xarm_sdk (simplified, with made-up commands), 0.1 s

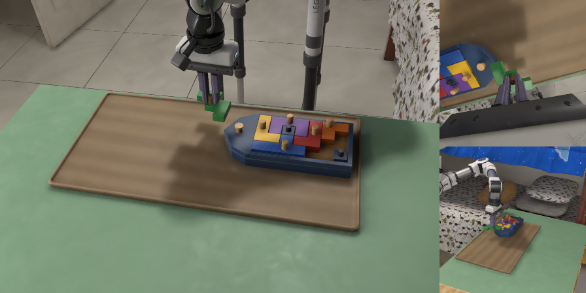R 651 4 95, 1 -1 -100, -3 -100 1, 11. Camera 1328 254 654, -67 -24 -70, -28 96 -6
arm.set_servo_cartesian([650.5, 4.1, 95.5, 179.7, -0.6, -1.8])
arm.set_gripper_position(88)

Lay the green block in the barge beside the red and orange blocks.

arm.set_servo_cartesian([659.8, 59.5, 113.3, 180.1, -0.1, -21.8])
arm.set_gripper_position(50)
